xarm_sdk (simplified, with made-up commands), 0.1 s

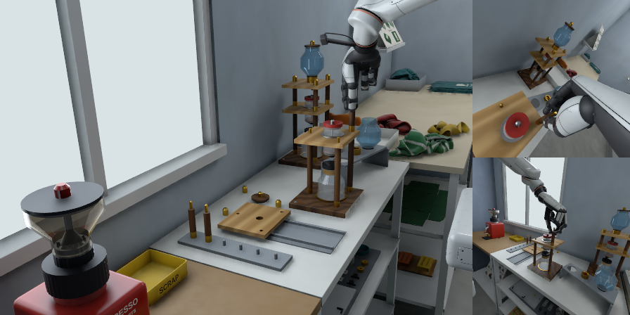R 518 -230 306, 0 0 -100, 38 -92 0, 6, tips 21 52 176, 34 75 177, 9 84 177, -14 61 79, -31 60 72. Base. Camera 121 1099 593, 50 -81 -31, -86 -51 -5
arm.set_servo_cartesian([518.4, -229.6, 306.5, 179.9, 0.0, 22.6])
arm.set_gripper_position(39)
arm.move_thumb(21.3, 52.0, 176.4)
arm.move_index(33.6, 74.9, 177.3)
arm.move_middle(8.7, 84.3, 177.4)
arm.move_ring(-14.2, 61.1, 79.4)
arm.move_little(-31.4, 59.6, 72.4)
base.move(0.0, 0.0, 0.0)

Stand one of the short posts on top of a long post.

arm.set_servo_cartesian([517.9, -229.4, 311.6, 179.9, 0.0, 22.6])
arm.set_gripper_position(54)
arm.move_thumb(21.3, 51.4, 176.6)
arm.move_index(33.5, 76.2, 177.6)
arm.move_middle(8.7, 86.0, 177.4)
arm.move_ring(-14.4, 61.5, 79.2)
arm.move_little(-30.6, 59.0, 72.8)
